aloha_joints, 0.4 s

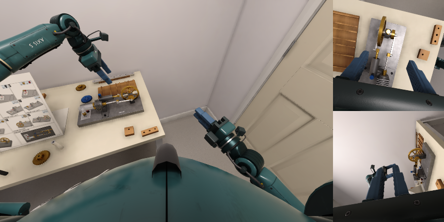R joints -21 34 -17 132 -139 4 -109, 396 -115 202, 81 58 7, 8 1 -100, 17. L joints 86 43 -80 67 -83 83 -48, 593 262 225, 10 -29 -95, -95 -32 0, 74. Torso joints 458. Base. Head 0 50. Camera 106 0 561, 64 0 -77, 0 -100 0
[1.493, 0.744, -1.393, 1.166, -1.442, 1.452, -0.838, 0.67, -0.368, 0.590, -0.302, 2.296, -2.429, 0.074, -1.911, 0.16, 0.458, 0.000, 0.000, 0.000, 0.001, 0.874]

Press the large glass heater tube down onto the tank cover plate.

done
